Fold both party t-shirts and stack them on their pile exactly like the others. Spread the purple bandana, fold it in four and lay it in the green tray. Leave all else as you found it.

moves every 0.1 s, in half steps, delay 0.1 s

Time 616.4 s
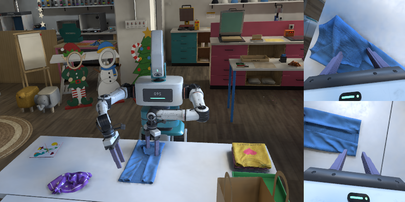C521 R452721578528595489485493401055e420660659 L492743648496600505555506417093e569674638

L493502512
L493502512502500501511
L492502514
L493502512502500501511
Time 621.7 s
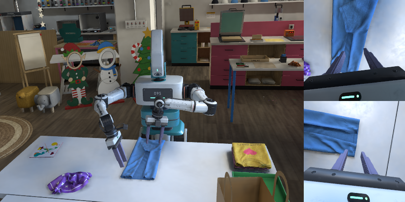C521 R454723584529595492485496401049e415659662 L495718630483599498596517521070e580665638

R502500504 L502500458508470503497
R502502504 L500500457509470505500
R502502504 L498502458508470506496e498498499
R502502504 L498502458506468505500
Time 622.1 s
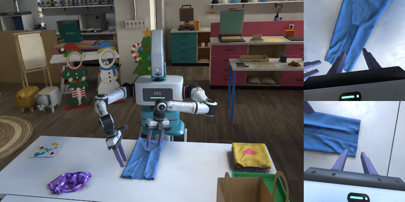C521 R455724585529596493485497401049e415659662 L495718620480598500588518544063e580666638

R502502504503500500500 L498500458508468503497
R502502504 L498500458508470503500
R502502504 L498500458508470503496
R501502506 L496500456506470505500
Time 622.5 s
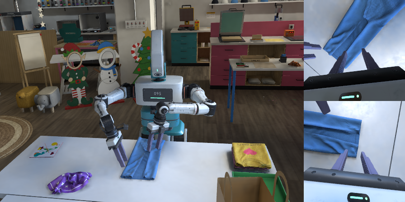C521 R455724585529596494485498401049e415660662 L494718611477597501574517565056e579666638

R501502506 L495500458508470503500
R502502504 L495504458509470502500
R502502504503500500500 L494506459509468502500
R503504505 L494510459509470502500
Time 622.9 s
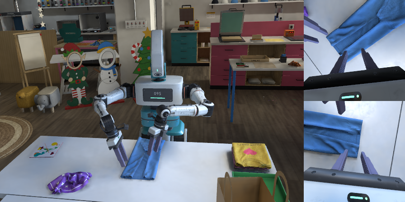C521 R456724587529596494485498401049e413660662 L493718601474597502557514581052e575666637

R506504505501500498497 L494514459510470500496
R503504505 L492518458510470500500
R502502504 L492518458509470502495
R502502504502500501500 L492518461509472502500
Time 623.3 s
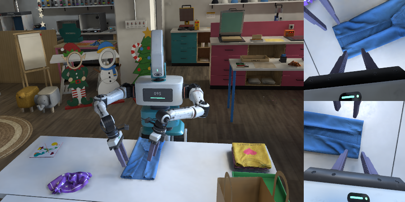C521 R456725588529595495485499401049e413660662 L492722592473596504536506593052e567667637

R502504504 L493516467507476501500
R502502504 L493514474506482499500
R500502503 L495510481503486500500
hold
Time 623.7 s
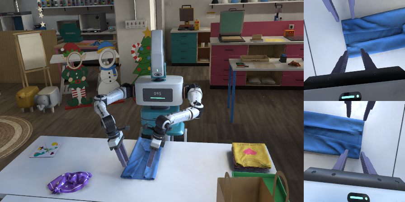C521 R457726588529596496485500401046e413661663 L490725585471596505518500598047e559668637

L501502496500498500500
hold
hold
R500510500 L500508500
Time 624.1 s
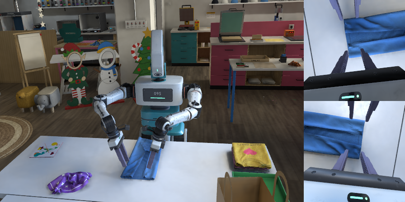C521 R457726589529596496485500401046e413661663 L490726584471596505515499599047e557668638

R501522498 L500522500
R500538497e504510498 L498540499
R500550497 L498550499e500518503
R501554498 L497556500
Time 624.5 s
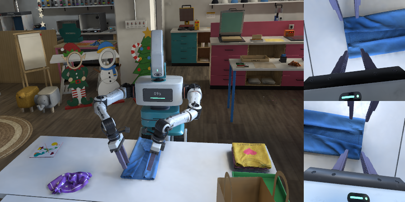C521 R457731588529596496485500401046e413662662 L490731583471596505515499599047e557671638

R502554501 L500554500
R500544500 L500544500
R498528499 L500526500
R500512500 L499512502
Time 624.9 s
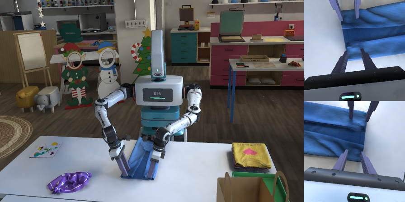C521 R457742588529596496485500401046e414667662 L490742583471596505515499599047e556675638

hold
L500504500
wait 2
R500504500
R500506500
R503508500 L500506500
hold
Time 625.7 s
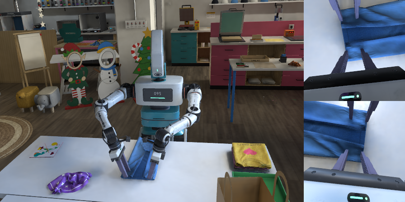C521 R457743588529596495485500401046e414668662 L489743583471596505515500599047e556676639

L499506502
R500508500
hold
R502508501501500498493 L499506502500500500492
R500510503 L500508503
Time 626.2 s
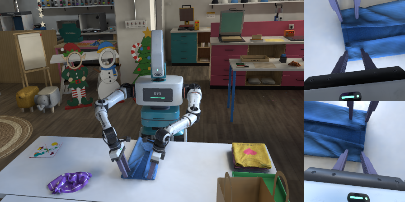C521 R457743588529596495485500401046e414668662 L489743583471596504515500599047e556676639

R501510506502500501490 L501508506502500501490
R502510507502500501500 L499506507
R501508506502500501490 L501508506501500498490
R501508508 L502508507501500498490
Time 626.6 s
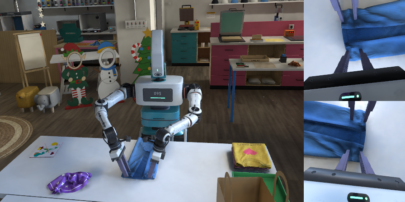C521 R457743589529596495485500401028e414668662 L489743584471595504515500599029e558677638

R501510508501500498497 L502508507503500500496
R501510508 L502508507
R499510507503500500493 L502508507501500498493
R499510507 L502508507
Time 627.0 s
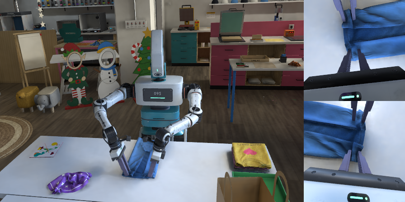C521 R458743590530595495485500401019e412668663 L490743586471596505515500599018e559677638

R499510507502500501493 L502508507500500500494
R500510510 L502508507
R500510510502500501494 L502508507503500500494
R500510510503500500494 L501508508503500500494
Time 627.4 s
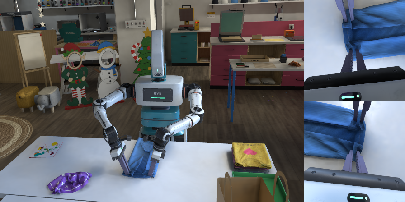C521 R458743591529596495485500401009e411668663 L490743587471595504515501599007e561677638

R500510510 L503508510
hold
R499512504
L502510501
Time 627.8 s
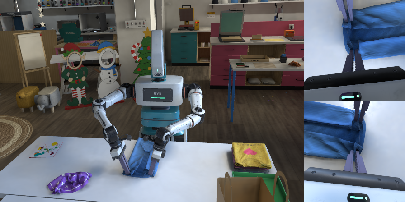C521 R458743592530595495485500401009e410668664 L490743588470595504515500599007e563678638

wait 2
R498502506499498502500 L502500504500500497500
R499490507498498503500 L502488504497500498500
R499472507496500502500 L502472504493498499500
R500456510492500501500 L502458507492500501500
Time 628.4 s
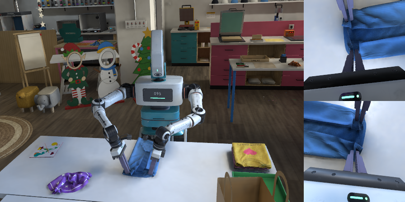C521 R458743593529596494485499401008e409667665 L490742588471596503515501599006e564677638

R500448513489500501500 L504450511490500500500
R502446517488500503500 L503446515489500501500
R502446520488500503500e466466527 L502446520488500503500
R503448525489498501500e468468528 L504448524489500501500
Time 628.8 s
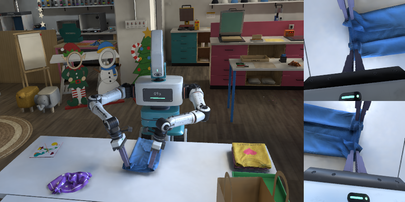C521 R458732596527595487485490402008e402661669 L490732591470595495515509598006e571673638

R503452528489498501500e469472529 L503450528487500500500
R505454529488500503500e471474531 L504454531487500500500
R505452532489500501500e474472530 L504454534489500501500
R504456536489500501500e474478530 L504456536490502503500e529474505
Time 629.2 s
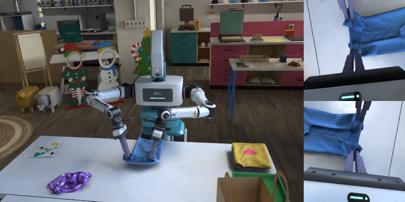C521 R459721602525594477486480403008e395655676 L491720597470594485514520597006e579668638

R505460539489500501500e473484532 L504458536489502501500
R506462541489500501500e477484530 L505462539489500501500
R507464543490500500500e478484531 L505466545490500503500
R507468546492498501500 L506468548490500503500
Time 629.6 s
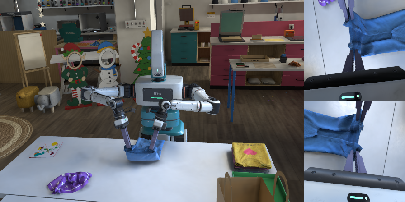C521 R460711610524592468486471405008e389650683 L492711605468592477514529595006e586663639

R507474549490498503500 L507472549490500500500
R508478552490500503500 L506476551490500500500
R506480553492500501500 L506480551492500501500
R506482553492500501500 L508482552492502501500
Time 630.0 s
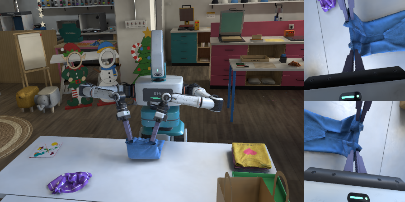C521 R462705621523589461487463408008e385648690 L494705616467589469514537592006e590660641

R506486548492500501500 L507486549492500501500
R507490543492500501500 L507490543492500501500
R506496535494500501500e491492518 L504494534494500501490
R503498525 L503498525497500500500
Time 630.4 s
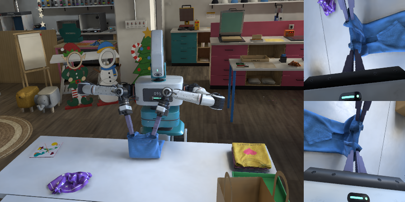C521 R464702632522586455487456411008e381647696 L496701627465586463513543589006e592658642

R501500511500498500500 L502500514
R500500503
R500500500500500500500
hold
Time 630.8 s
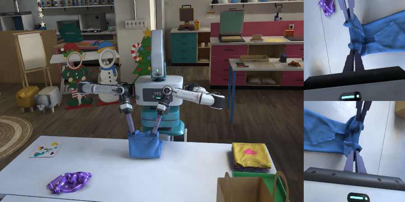C521 R464701635523586454488455411008e381646698 L496701630465586462513545588005e592657642

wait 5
L498500499
R500500497 L500500497 B499500500
R499500494 L499500494 B497500500
R499500494 L499500494 B496500500
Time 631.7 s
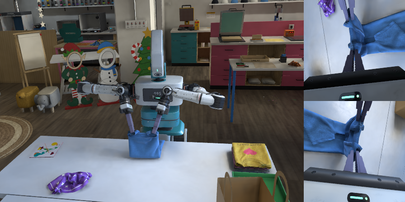C521 R464701635522586453487455411008e381646698 L496701630465586462513544589005e592657642

R501500493 L499500494 B496500500
R499500489 L499500489 B496500500
R497500488 L498500486 B495500500
R497500488 L498500486 B493500500
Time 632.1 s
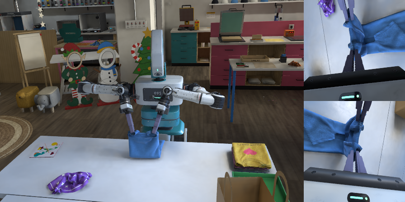C521 R464701635522586453487455411008e381646699 L496701630465586462513544589005e592657643

R498500486 L498500486498500499500 B492500500
R498500483 L498500486 B492500500
R498500480 L498498483 B492500500
R498500480 L498500480 B491500500
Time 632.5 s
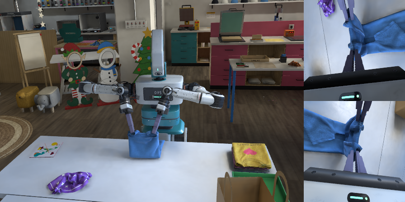C521 R464701635522586454487455411008e382647701 L496701630466586462514545588005e592658646

R498498480 L497500478 B490500500
R496498479 L497500478 B489500500
R496500476 L497500478 B488500500
R497500475 L497500475 B487500500
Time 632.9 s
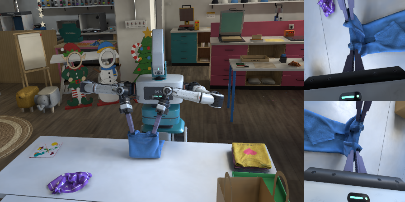C521 R464701635522586454487455411008e384647703 L496701630466586462514545589005e592658651

R497500475 L497498472 B487500500
R497500472 L497498472 B487500500
R497500472 L497500472 B486500500
R495498471e506496492 L497500472 B485500500
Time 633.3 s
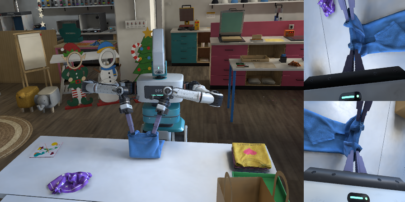C521 R464701635522586454487455411008e386648707 L496701629466586462514544589005e592659656

R496498469e509494489 L495500471e494496501 B485500500
R496500469e510496487 L496500469 B485500499
R495502468 L496500466 B485500499
R495500468 L496500466 B484500500
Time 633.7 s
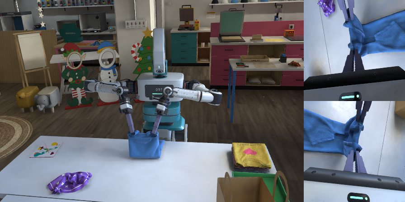C521 R464701634522586454487455411008e389647711 L496701629466586462514544588005e592658662

R497500468 L496500466 B484500500
R496498466 L496498466 B483500500
R494498465 L496500466 B483500500
R496500466 L496500466 B483500500
